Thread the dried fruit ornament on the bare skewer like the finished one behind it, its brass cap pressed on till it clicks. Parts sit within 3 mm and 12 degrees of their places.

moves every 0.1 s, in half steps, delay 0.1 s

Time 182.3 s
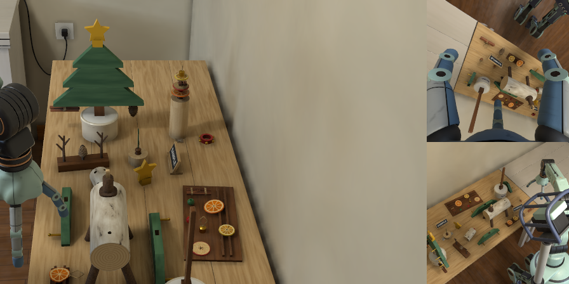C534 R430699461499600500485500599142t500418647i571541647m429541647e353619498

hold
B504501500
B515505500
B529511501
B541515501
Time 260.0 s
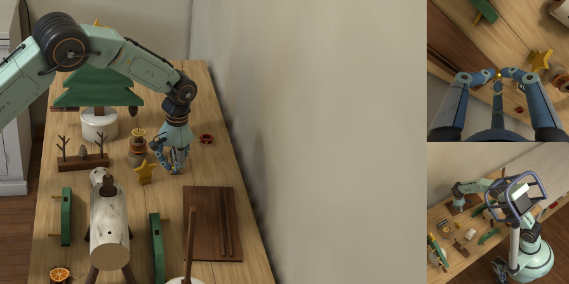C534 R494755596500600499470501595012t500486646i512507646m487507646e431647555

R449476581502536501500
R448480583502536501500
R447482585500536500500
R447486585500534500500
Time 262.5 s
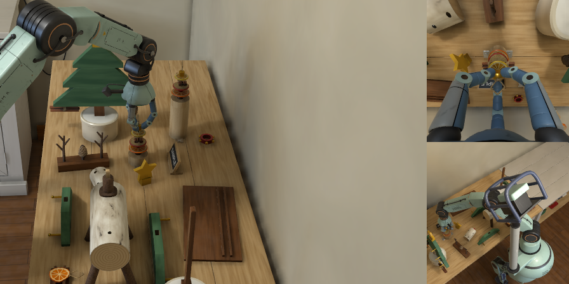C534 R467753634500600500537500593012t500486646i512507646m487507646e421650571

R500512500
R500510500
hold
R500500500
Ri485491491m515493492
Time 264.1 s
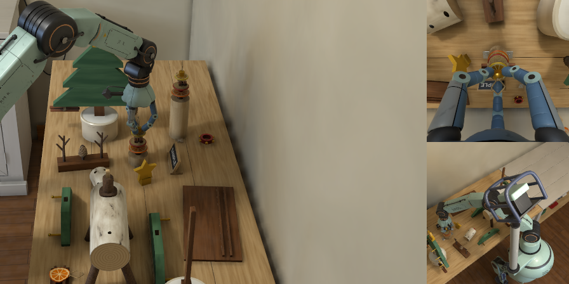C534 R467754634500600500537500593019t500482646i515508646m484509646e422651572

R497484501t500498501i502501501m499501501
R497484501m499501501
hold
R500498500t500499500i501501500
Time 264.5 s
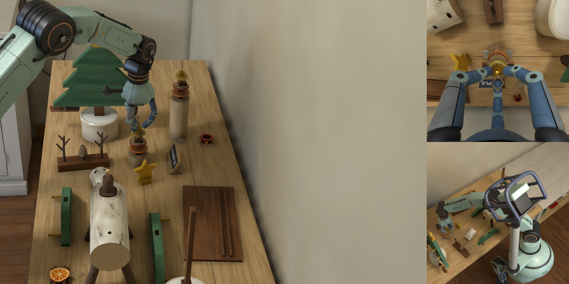C534 R467751634500600500537500593024t500480647i518510647m483510646e421649571

Rm499500500
hold
Rt500505500i496498500m504497500
hold
Rt500505500i496498500m505498500
Rt500505500i495498500m505498500
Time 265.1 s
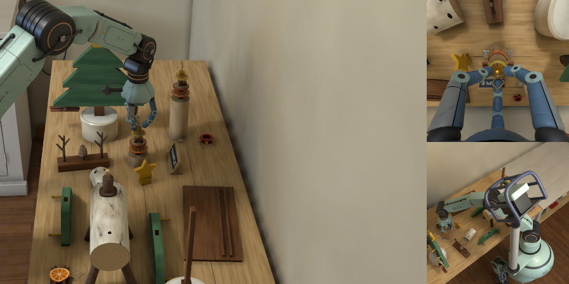C534 R467751634500600500537500593020t500483647i516509647m484509647e421649571

Rt500505500i495498500m505498500
Rt500505500i495497500m505497500
Rt500505500i495497500m505497500
Rt500505500i495497500m505497500
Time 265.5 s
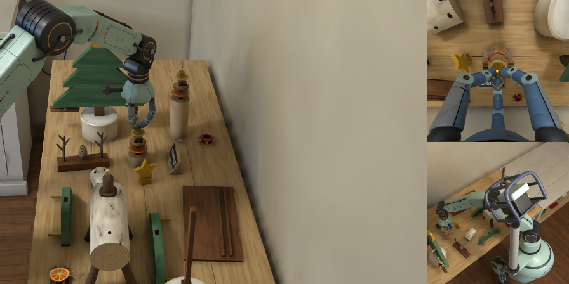C534 R467751634500600500537500593007t500489647i510506647m490506647e421649571

Rt500501500i499499499m502499499
Rt500502498i497498497m504497497
R500504500
R500508500i497498498m503498498
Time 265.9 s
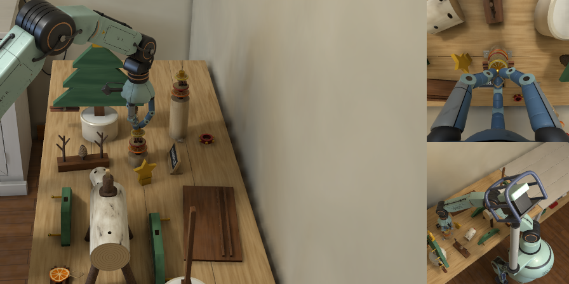C534 R467751634500600500537500593005t500490647i509505647m491505647e421649571

R500510500
R500514500
R500518500
R500522500
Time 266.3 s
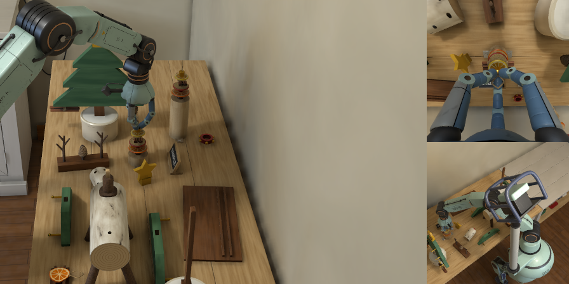C534 R467752634500600500537500593005t500490646i510505646m491505646e421650571

R498524499
hold
hold
R500510500
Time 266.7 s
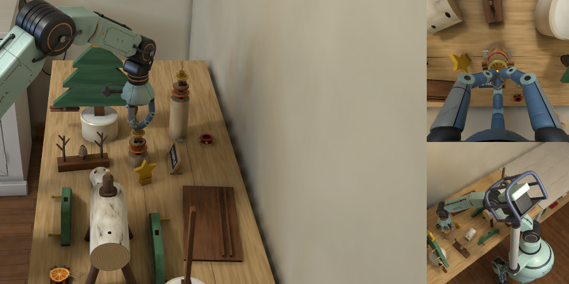C534 R467752634501600501537499593005t500490646i510505646m491505646e421650571

R500500500
R500500500
hold
hold
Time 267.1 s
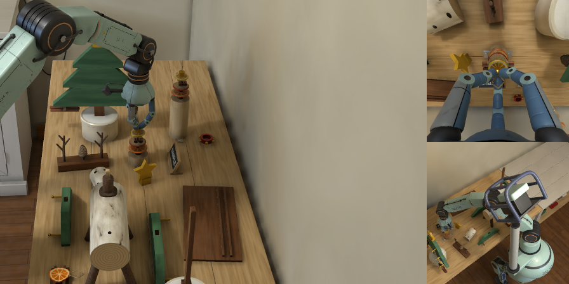C534 R467752634500600500537500593005t500490646i510505646m491505647e421649571

Rt500501499i498499499m502499499
R500500500t500501500i500500499m501500500
Rt500498500i502501500m498501500
R500498500t500496500i504502500m496502500
R500496500t500488500i509505500m489506500
R500494500t500477500i519511500m479512499
R500482500t500477500i520512500m479512500
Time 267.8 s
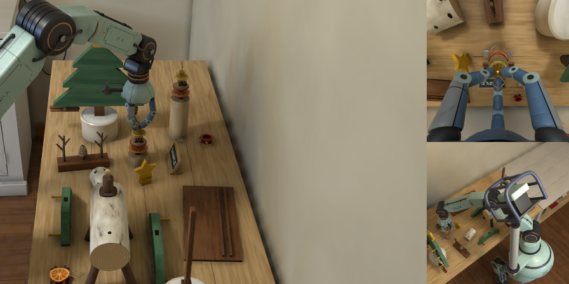C534 R467751634500600500537500593019t500482646i515509646m485509647e421649571

R500466500i515509500
R500446500
R500430500
R498418499m499500500
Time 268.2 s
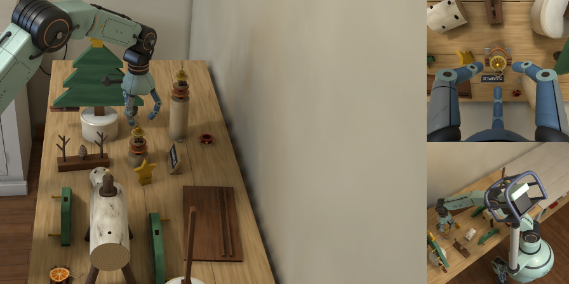C534 R467740634500600500537500593060t500462646i533519646m467519646e419645568

R497410498
R487408484
R476420471
R467438460
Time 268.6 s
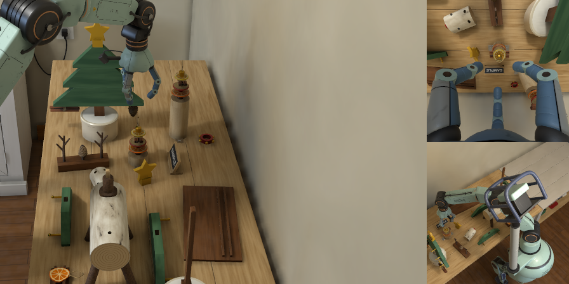C534 R465723631500600500537500593060t500462646i533519646m467519646e415640564

R463456455
R470472462
R481484475
R492494487
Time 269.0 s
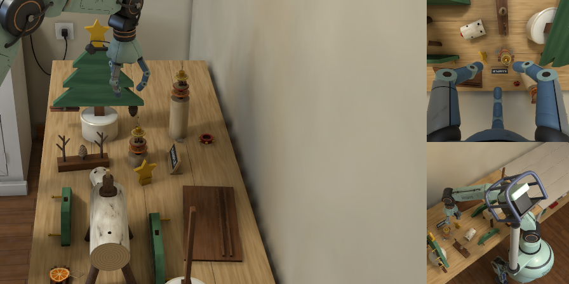C534 R458714623500600500537500593060t500462646i533519646m467519646e409631555

R498498496
hold
hold
hold
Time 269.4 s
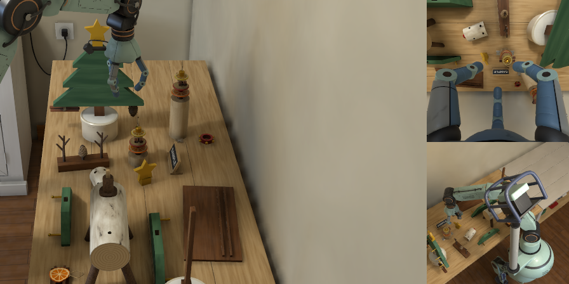C534 R458714622500600500537500593060t500462646i533519646m467519646e408630554

hold
hold
hold
hold
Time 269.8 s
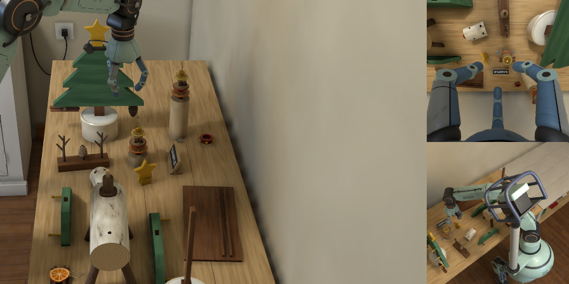C534 R458714622500600500537500593060t500462646i533519646m467519646e408630554

done
